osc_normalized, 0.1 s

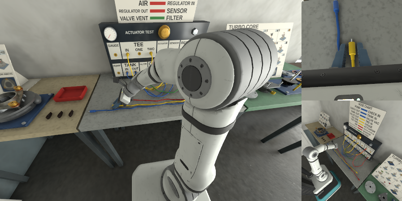R 437 288 856, 4 71 -70, 100 -7 -1, 23. Base. Camera 5 139 1278, 72 -10 -69, -14 -99 0

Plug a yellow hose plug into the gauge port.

[0.000, 0.000, 0.000, 0.000, 0.000, 0.000, 0.98, 0.000, 0.000, 0.000]
